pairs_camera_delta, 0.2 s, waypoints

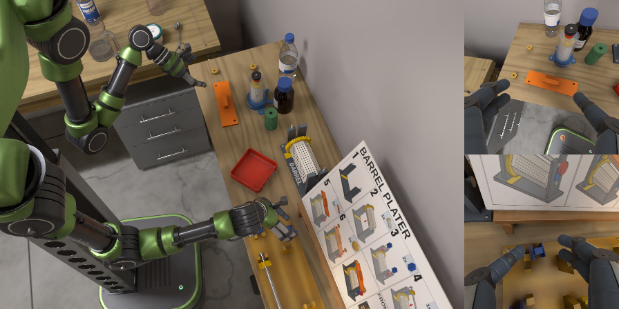R 175 219 1330, 69 42 59, 20 67 -71, 48, tips 0 -33 146, 12 32 147, -12 32 147. L -123 -284 1470, 57 6 82, 41 84 -34, 92, tips 0 56 145, 12 -54 146, -12 -54 146. Base. Camera 1356, -7 -48 -87

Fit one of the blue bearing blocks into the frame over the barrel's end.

R: position x=+1 y=+9 z=+15 grip=-10 thumb thumb_x=+0 thumb_y=+5 thumb_z=+0 index index_x=+0 index_y=-6 index_z=+0 middle middle_x=+0 middle_y=-6 middle_z=+0 | L: position x=+0 y=+0 z=+0 grip=+1 thumb thumb_x=+0 thumb_y=+1 thumb_z=+0 index index_x=+0 index_y=+0 index_z=+0 middle middle_x=+0 middle_y=+0 middle_z=+0 | base forward=+0 left=+0 turn_left=+0.0
